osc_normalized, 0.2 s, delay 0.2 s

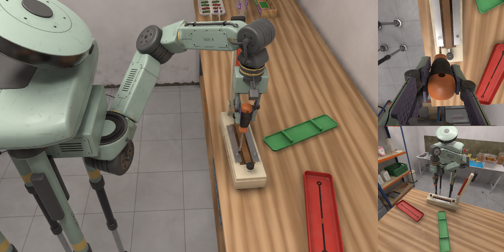R 623 51 266, 0 0 -100, 100 -7 0, 31. Base. Camera 438 -662 889, 2 73 -68, 100 -4 -1

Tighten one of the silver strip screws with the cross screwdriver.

[-0.004, 0.004, -0.101, 0.000, 0.006, 0.052, 0.64, 0.000, 0.000, 0.000]
